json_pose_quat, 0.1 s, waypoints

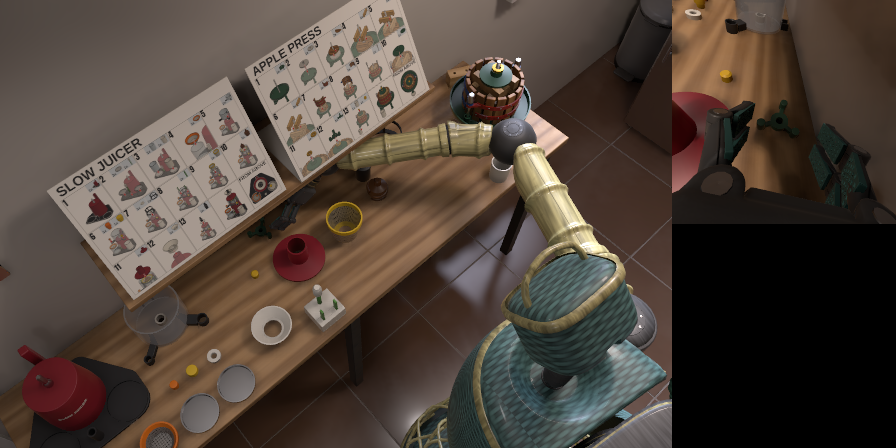R 857 199 825, 10 75 -66, 99 -12 1, 81. Base. Camera -47 446 2323, 45 -22 -87, -52 -85 -5
{"arm": {"position": [0.857, 0.199, 0.825], "rotation": [0.271, -0.681, -0.604, -0.312], "gripper": 0.081}, "base": [0.000, 0.000, 0.000]}

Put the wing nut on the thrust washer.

{"arm": {"position": [0.857, 0.205, 0.822], "rotation": [0.271, -0.683, -0.601, -0.314]}}
